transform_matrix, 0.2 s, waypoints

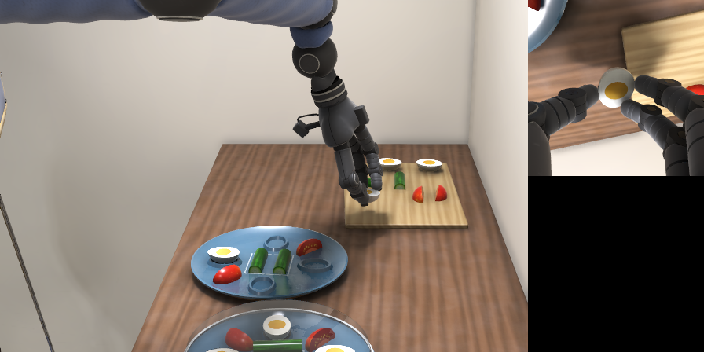R 821 -296 950, 34 -3 -94, 49 86 16, 30, tips 0 -30 176, 15 29 178, -15 16 178. Base. Camera 369 -1653 1529, 18 91 -36, 98 -20 -3
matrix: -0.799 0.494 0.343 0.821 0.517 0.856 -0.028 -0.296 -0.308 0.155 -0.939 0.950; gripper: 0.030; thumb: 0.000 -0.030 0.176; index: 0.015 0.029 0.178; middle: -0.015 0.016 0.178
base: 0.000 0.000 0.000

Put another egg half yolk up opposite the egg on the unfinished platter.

matrix: -0.844 0.429 0.323 0.774 0.443 0.896 -0.032 -0.338 -0.303 0.116 -0.946 0.947; gripper: 0.015; thumb: 0.000 -0.028 0.176; index: 0.015 0.028 0.178; middle: -0.015 0.014 0.177
